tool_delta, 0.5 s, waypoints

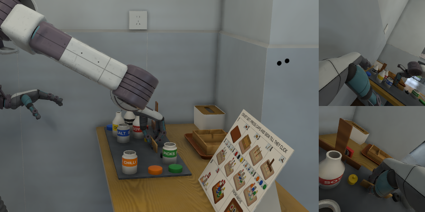R -16 632 1877, 4 100 1, 98 -4 19, 1, tips 21 48 153, 35 69 155, 9 70 154. L -477 533 1982, 85 38 -37, -49 29 -82, 119, tips 21 14 152, 30 -130 154, 6 -130 154. Base. Camera 672, 1 25 97, 100 -2 0

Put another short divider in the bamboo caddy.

R499506468500500499499t502511496i498494498m500496499 L500500500i500500500m500500500 B500500500
